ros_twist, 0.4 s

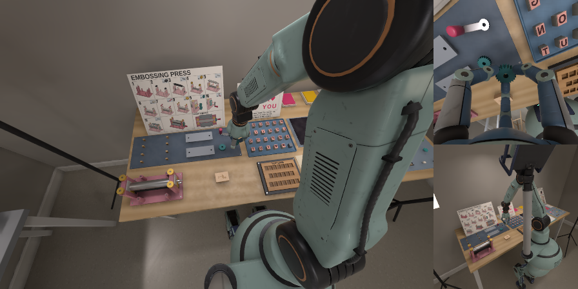R 370 67 87, 0 -1 -100, -85 -53 0, 28, tips 0 -21 146, 19 11 146, -20 11 146. Base. Camera 37 201 694, 47 -7 -88, -14 -99 0

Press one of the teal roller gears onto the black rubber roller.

twist: {linear: {x: 0.002, y: 0.000, z: 0.095}, angular: {x: 0.00, y: 0.00, z: 0.00}}
gripper: {position: 0.013}
thumb: {thumb_x: 0.000, thumb_y: 0.000, thumb_z: 0.000}
index: {index_x: 0.000, index_y: 0.000, index_z: 0.000}
middle: {middle_x: 0.000, middle_y: 0.000, middle_z: 0.000}
cmd_vel: {linear: {x: 0.000, y: 0.000}, angular: {z: 0.000}}
